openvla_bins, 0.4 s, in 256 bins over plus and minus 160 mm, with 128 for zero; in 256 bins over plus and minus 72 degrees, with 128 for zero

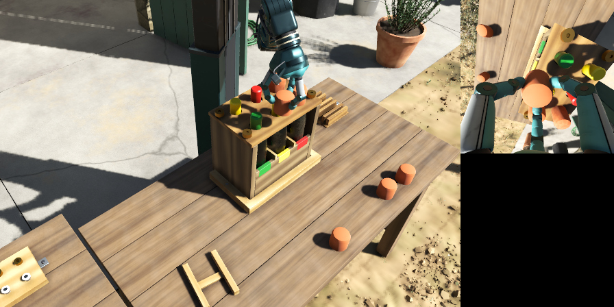R 148 -150 1075, -1 69 72, -54 -61 58, 48, tips 0 -32 152, 28 16 152, -29 16 152. Base. Camera 1037, 0 -70 -72

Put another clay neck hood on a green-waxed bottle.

85 124 122 128 148 147 58 128 128 128 128 128 128 128 128 128 128 128 128
